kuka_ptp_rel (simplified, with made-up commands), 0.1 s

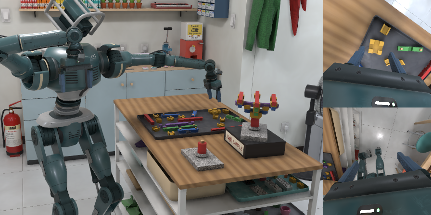R joints 128 45 -99 110 -59 98 -115, 378 -175 1144, 0 0 -100, 0 -100 0, 110. L joints 127 98 -130 54 78 -74 44, 251 804 904, 2 25 -97, 99 -11 0, 69. Torso joints 384. Base. Camera 1811 -953 1551, -72 62 -29, 65 76 2

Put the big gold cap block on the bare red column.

R: PTP_REL {A1 -0.04, A2 -0.01, A3 -0.02, A4 0.06, A5 -0.04, A6 -0.06, A7 0.04}
L: PTP_REL {A1 -0.01, A2 -0.29, A3 -1.62, A4 -0.72, A5 1.29, A6 1.22, A7 -0.39}
